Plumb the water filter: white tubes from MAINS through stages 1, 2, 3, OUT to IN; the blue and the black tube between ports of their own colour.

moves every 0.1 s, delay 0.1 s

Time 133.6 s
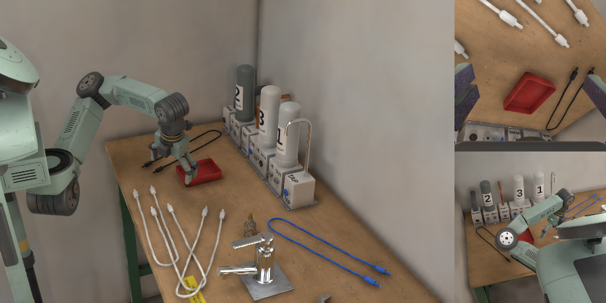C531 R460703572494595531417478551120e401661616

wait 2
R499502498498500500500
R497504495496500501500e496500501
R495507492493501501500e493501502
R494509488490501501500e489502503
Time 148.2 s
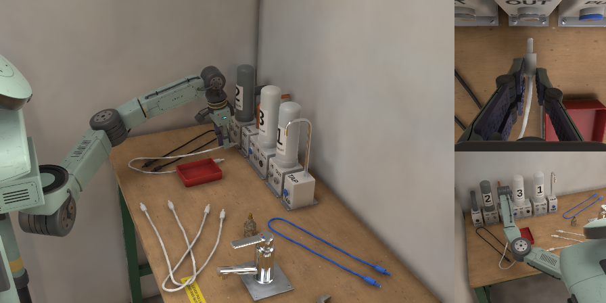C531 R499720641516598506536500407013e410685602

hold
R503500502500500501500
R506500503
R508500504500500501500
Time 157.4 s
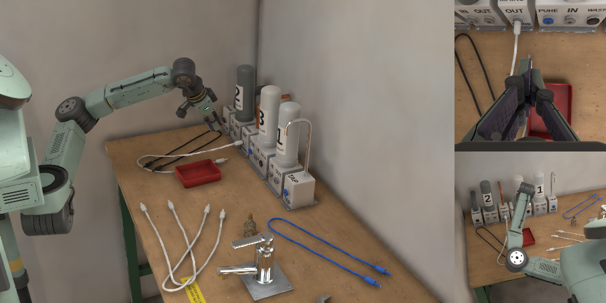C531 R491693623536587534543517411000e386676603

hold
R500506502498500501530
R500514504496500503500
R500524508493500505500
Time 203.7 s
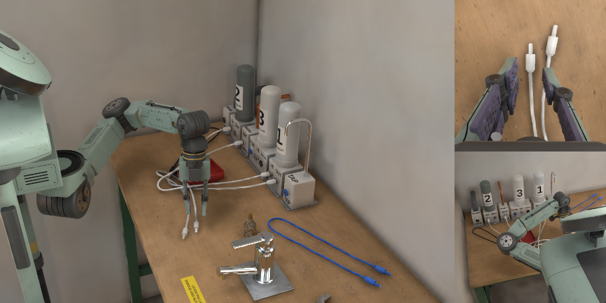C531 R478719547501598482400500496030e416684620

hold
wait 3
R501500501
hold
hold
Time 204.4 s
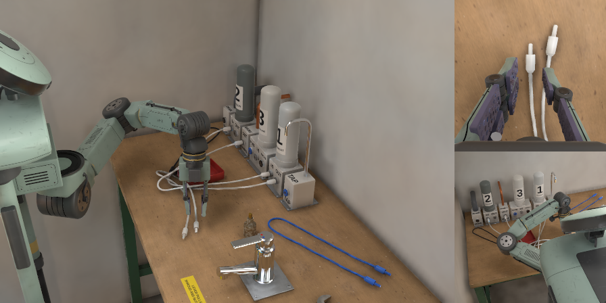C531 R478719547501598482400500496030e417684619

hold
R499506496500500500489
R499513493
R500518494e502504500
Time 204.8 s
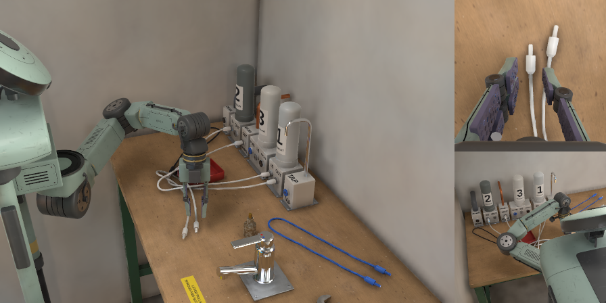C531 R478721546501598482400500496029e417684619

R500519497
R499517499
R499514499
R500509500
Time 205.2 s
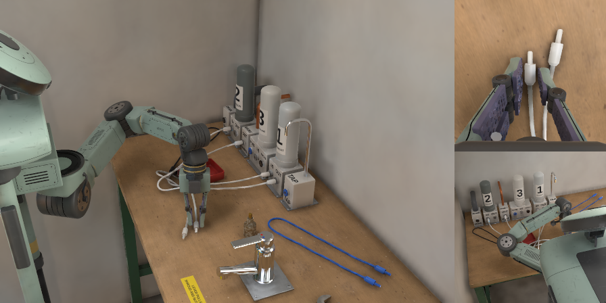C531 R478728545501598482400500496019e417687620

R500506501
R500503505
R500502508
R500501509
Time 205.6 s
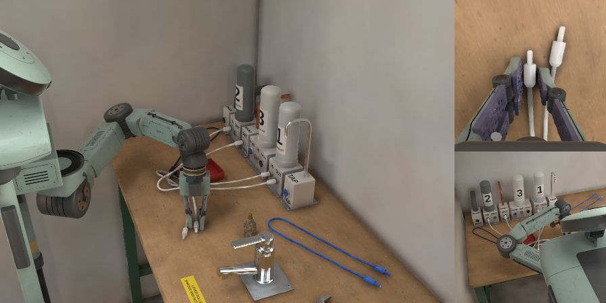C531 R478730546501598482400500496019e417689620

R500501508
hold
hold
hold
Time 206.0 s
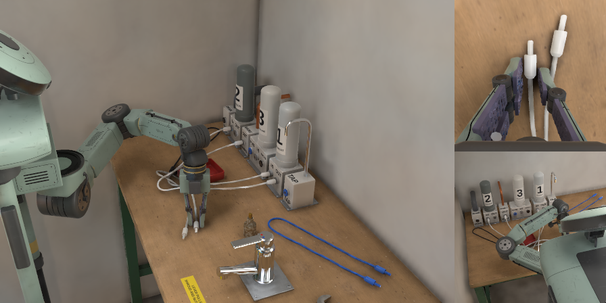C531 R478730548501598482400500496019e415690621

R500501500500500501481
hold
hold
R499501500
hold
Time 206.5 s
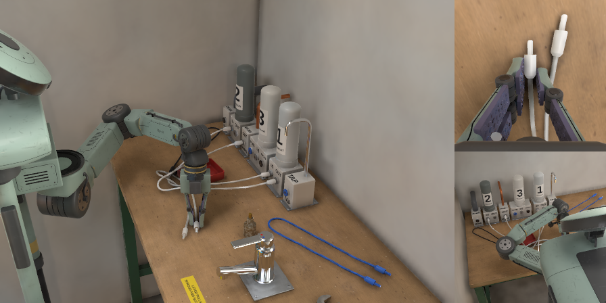C531 R478730548500598482400500496014e415690621

hold
hold
hold
hold
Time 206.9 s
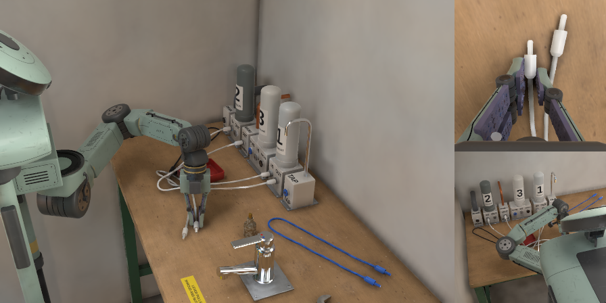C531 R478730548500598482400500496013e415690621

hold
R500491501
R500479503501499499500e498485498
R500464507503497496500e492475498
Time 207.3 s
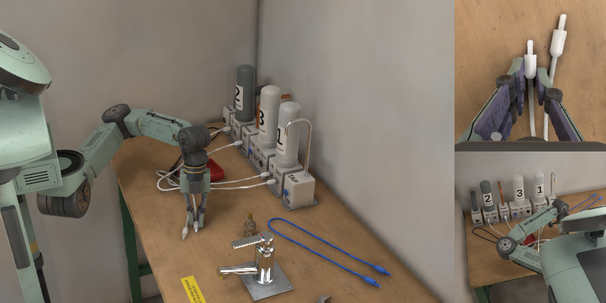C531 R478729548500598482400500496013e415689621

R500454511505495492500e486472498
R499455512506492489500e481473498
R499463511507490487500e479476498
R499468511507488486500e477478498
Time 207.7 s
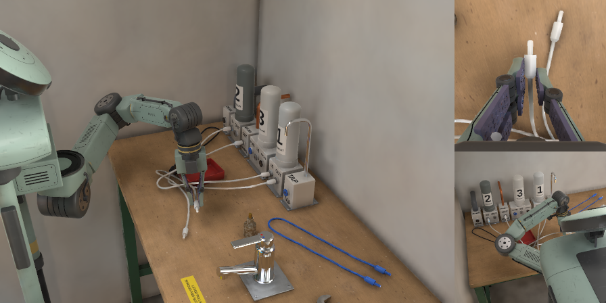C531 R478713552511599489401510489013e410679620

R499469512507488485500e476480497
R499470513507488485500e476482497
R500469515507488485500e477484496
R500468517506488486500e477485496
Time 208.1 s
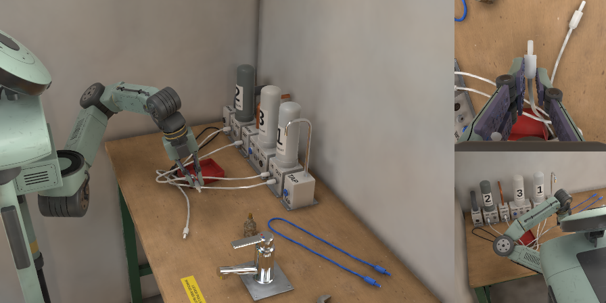C531 R477699557533594502409532475013e400670619

R500466520505487487500e477485495
R502462527503485490500e480485494
R503458534500483493500e483485493
R504459540498481495500e486486493
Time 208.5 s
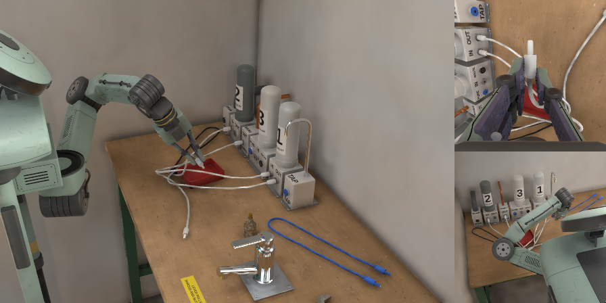C531 R477685565548586516422550462013e391664617

R505462545497480496500e488486493
R506469549497480497500e489489494
R506477551497481497500e490492495
R506486553497480496500e490497498
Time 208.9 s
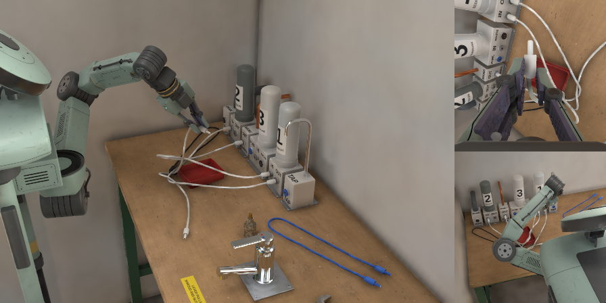C531 R479670583547585525438551440013e386659615

R505493554497480495500e491500499
R506501555497480495500e492504501
R506508554497481494500e493508503
R506517553497481494500e493512505
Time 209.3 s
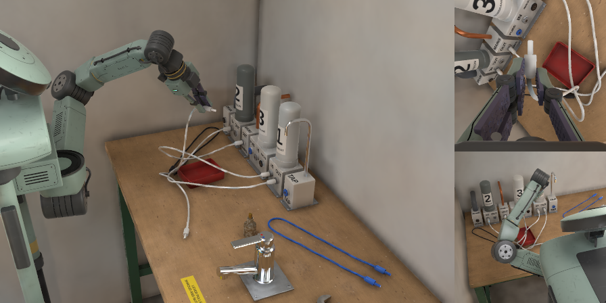C531 R482666608543584534464550422013e382660615

R505525552496481494500e493516507
R505533549495481494500e494519508
R505538545494482494500e496522509
R505539537492484497500e501520508
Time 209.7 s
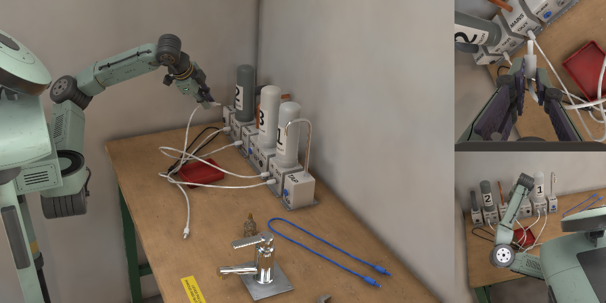C531 R484675627540583539487547413013e380665617

R505539532488486499500e508519508
R505537527485488502500e512516507
R505535525484489503500
R505533522484489503500
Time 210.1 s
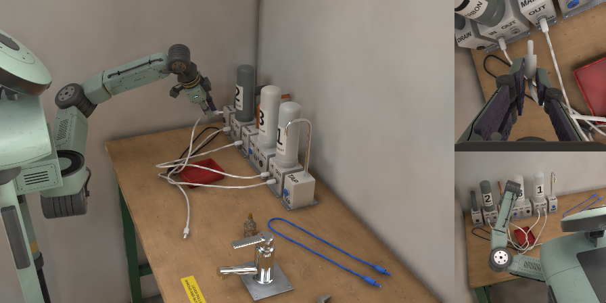C531 R486691641534588533507533406013e382673620

R505533520484488503500
R506534519485487503500
R507533518486487503500e519514503
R510536519489488502500e519516503
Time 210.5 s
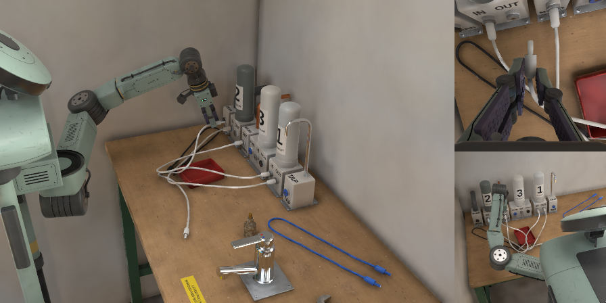C531 R488704649526595517522511403013e390680622

R512535518493490500500e517516503
R512528514497493499500e512513502
R510516508
R506506504
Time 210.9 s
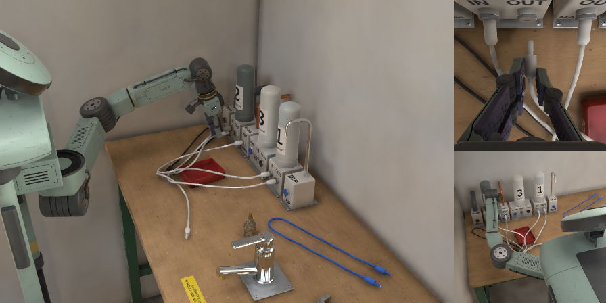C531 R493719656522597508536499407013e398686623

hold
hold
hold
hold
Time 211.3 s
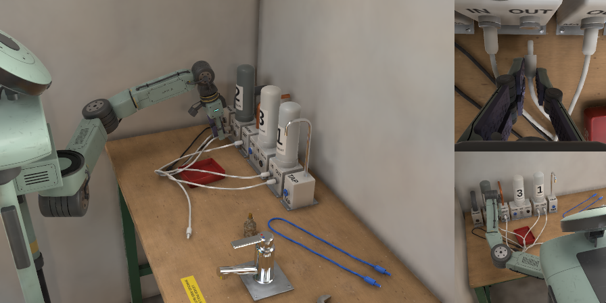C531 R494720657523597509537500407013e399687623

hold
R503500501500501501500
R506500503
R508500504
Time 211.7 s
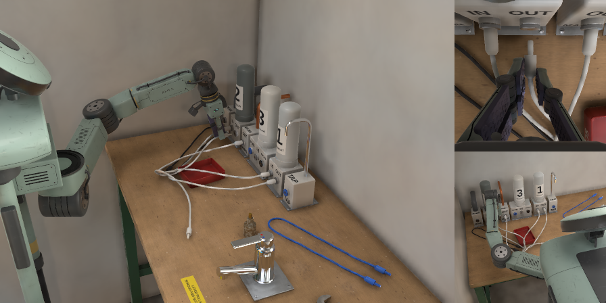C531 R496720658522597508536500407013e401686623

R508500504
R509500503
R509500503501500499500
R509500502
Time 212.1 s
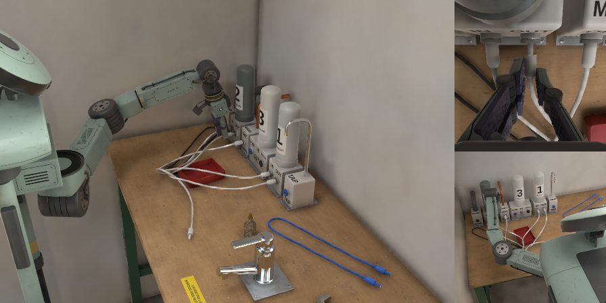C531 R498720659522597508536500407013e404686623

R511500503501500498500
R511500503501500497500
R512501502
R515501503502501496500
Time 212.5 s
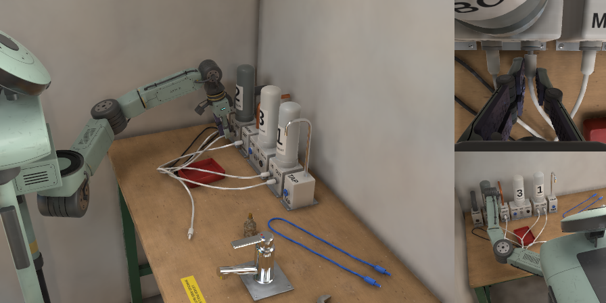C531 R500720660522597509536500407013e406686622

R517501504502501495500
R515501503
R513501502
R508501501501500498500
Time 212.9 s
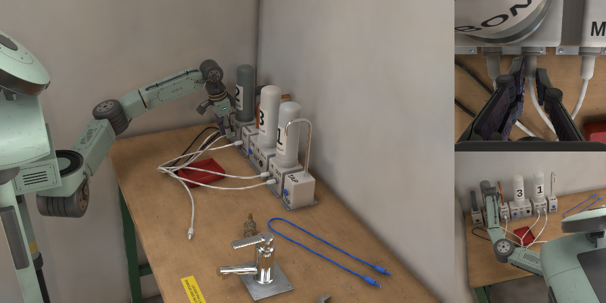C531 R501720660523597509536500407013e408687622

R502500500500500499500e497496500
R499500499500500500500
R496500498500501501500
hold
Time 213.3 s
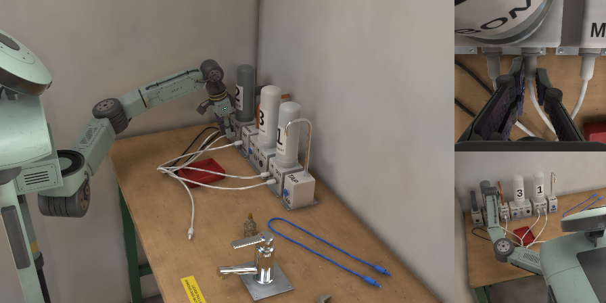C531 R501720660522597509536500407013e407686622

hold
R500499500500500500500
hold
R499499500
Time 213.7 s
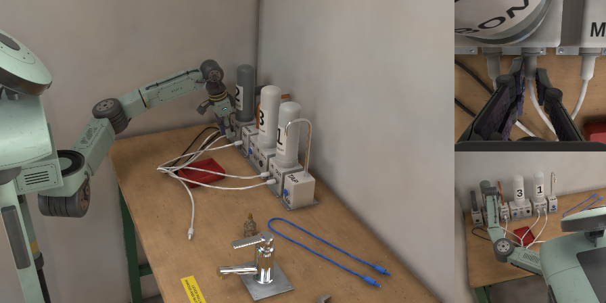C531 R501720660522597509536501407013e407686622

hold
R500500500
hold
hold
hold
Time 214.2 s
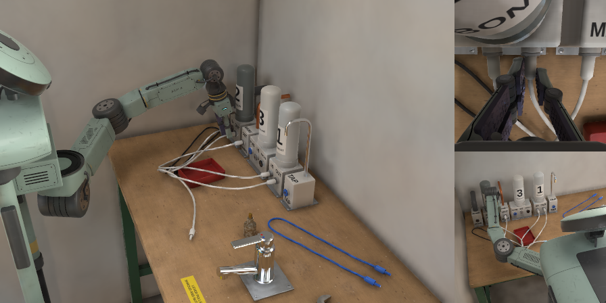C531 R501720660522597509536501407013e407686622

R499500500500500500517
hold
hold
R501500500
hold
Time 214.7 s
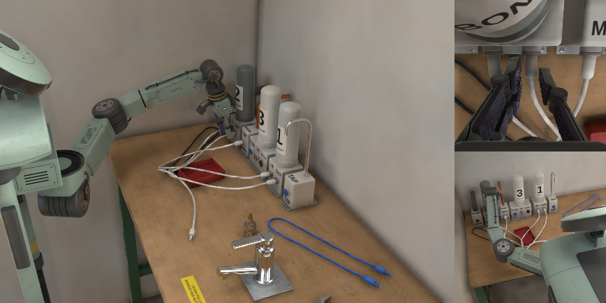C531 R501720660522597509536501407026e407686622

hold
hold
R496495497499500501500
R491487492
R488482485502504501500
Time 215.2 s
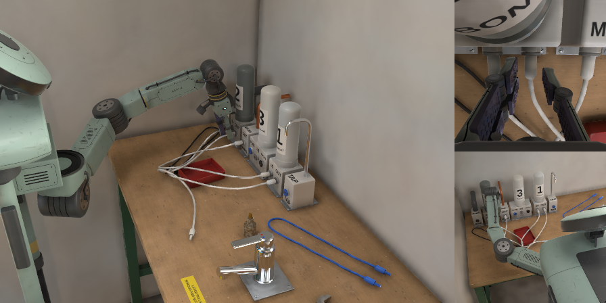C531 R501720660522597509536500407030e407685622

R488482479505511500500
R490488476509515499500
R492492477513514497500
R494496478515513496500e471497501
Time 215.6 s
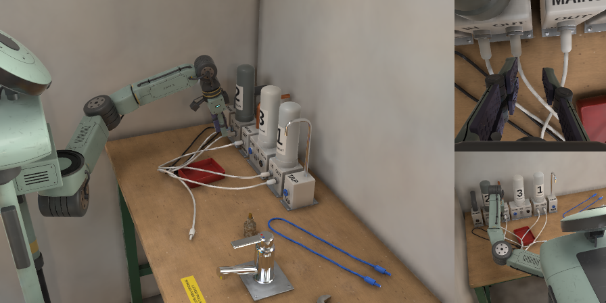C531 R496713652523596513525507403030e399683623

R494498479515512496500
R494499477515512497500
R494499475515511496500
R494499472515512497500
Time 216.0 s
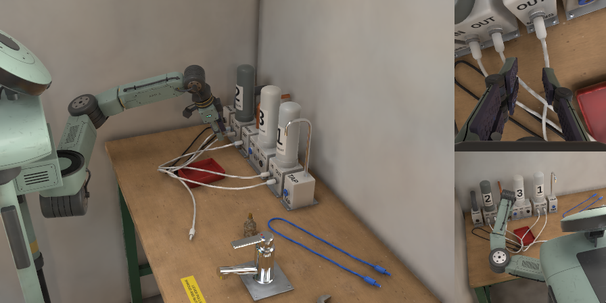C531 R494712643532590529508528404030e387683623

R493499467514513498500e479496497
R492499461511515501500e484494497
R491499455508517504500e489493497
R490499450505518506500e494494498
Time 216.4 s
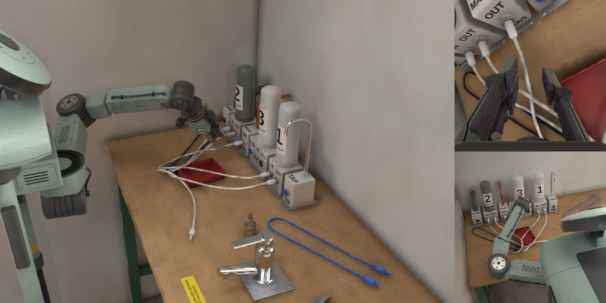C531 R491711630541582539492546412030e379682622

R490499447504519507500e498493498
R489499444504519506500e500492498
R489500443503519506500e503493499
R489500443502519505500e506494499
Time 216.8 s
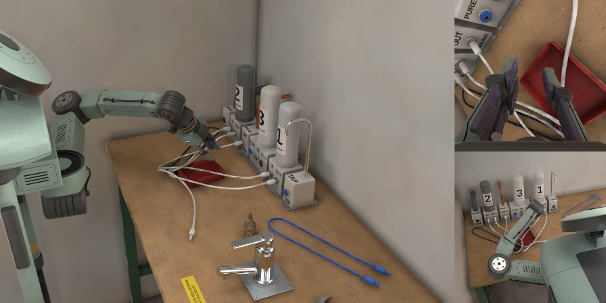C531 R486711608545582535466552421030e377679621

R489501443502519505500e508495500
R489502444503519505500e512494500
R489501444503520505500e515493500
R490501446503520504500e517495501
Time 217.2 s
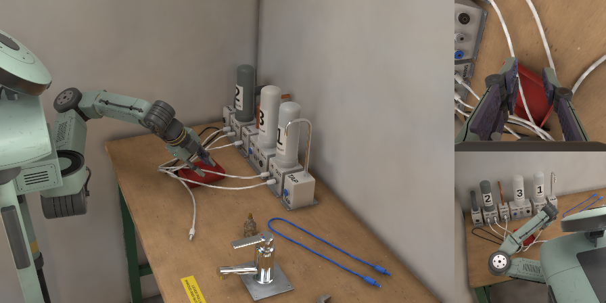C531 R481711582548584526441552438030e382675621

R491502449502520503500e519496500
R492503455501520505500
R493503461499519509500
R495502469497516512500
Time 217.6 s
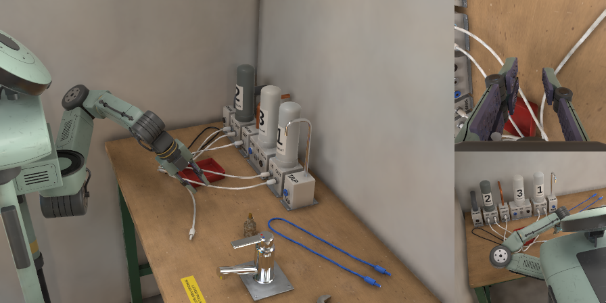C531 R477712563548586515423550459030e390673621

R498501475495514514500
R499502480494513515500
R499502483494513515500
R499503484494512515500e525502498
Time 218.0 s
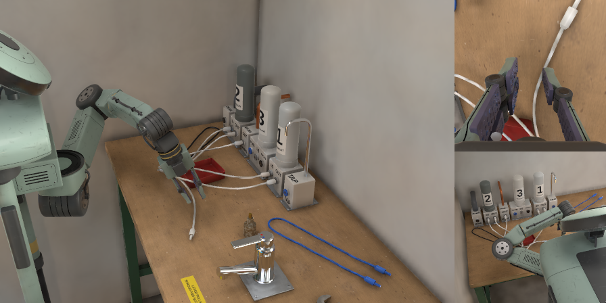C531 R476713553534594503410534472030e399673620

R500503486494512514500e525504497
R500504487494513514500e525506497
R500504488494513513500
R499505487494514511500
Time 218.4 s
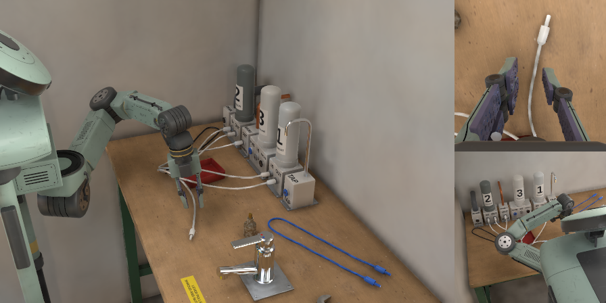C531 R475714547514599491402512487030e409675619

R499507487495514508500
R499509489497512504500
R499511492499507501500
R498509495
